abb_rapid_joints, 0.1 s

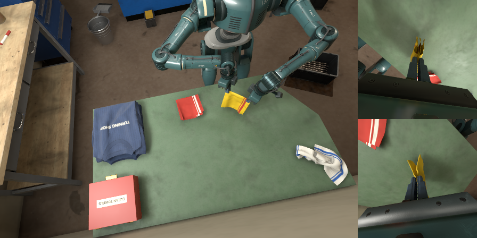R joints 80 50 -84 125 78 -83 31, 388 -139 970, 15 14 -98, -71 71 -1, 4. L joints 91 6 -96 73 103 -81 -69, 469 -50 970, -14 -13 -98, 71 -70 -1, 4. Torso joints 424. Base. Camera 870 -426 1843, -39 0 -92, 18 98 -8
T_ROB_R: MoveAbsJ [80.1,49.8,-84.1,125.5,77.7,-82.6,30.5], vmax, fine, tool0;
T_ROB_R: g_MoveTo 4.1;
T_ROB_L: MoveAbsJ [91.2,6.2,-96.4,73.1,103.2,-80.8,-69.2], vmax, fine, tool0;
T_ROB_L: g_MoveTo 4.3;
Set_torso [423.7];
Set_base [0.0,0.0,0.0];

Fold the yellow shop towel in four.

T_ROB_R: MoveAbsJ [80.1,49.8,-84.1,125.3,77.7,-82.6,30.3], vmax, fine, tool0;
T_ROB_R: g_MoveTo 6.1;
T_ROB_L: MoveAbsJ [91.2,6.2,-96.4,73.3,103.1,-80.7,-69.1], vmax, fine, tool0;
T_ROB_L: g_MoveTo 6.1;
Set_base [0.0,0.2,0.0];
